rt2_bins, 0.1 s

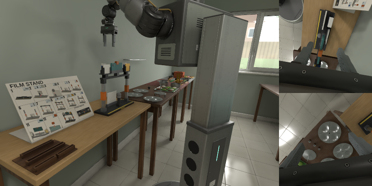R 543 -250 370, 0 0 -100, 0 100 0, 110. L 550 260 484, 0 0 -100, 85 53 0, 60. Camera -523 673 417, 82 -52 -23, -53 -85 4

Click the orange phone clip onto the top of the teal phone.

1 128 128 128 128 128 128 0 128 128 128 128 128 128 116
